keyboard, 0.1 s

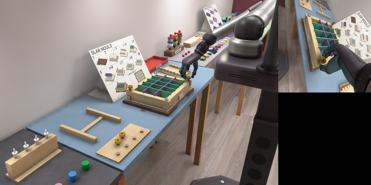R 287 576 1405, -1 100 1, -95 0 -30, 32, tips 15 23 124, 24 70 125, 7 71 125, -10 40 66, -22 40 59. Base. Camera 1524, 0 44 90, 100 -1 0

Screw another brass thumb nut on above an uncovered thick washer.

-
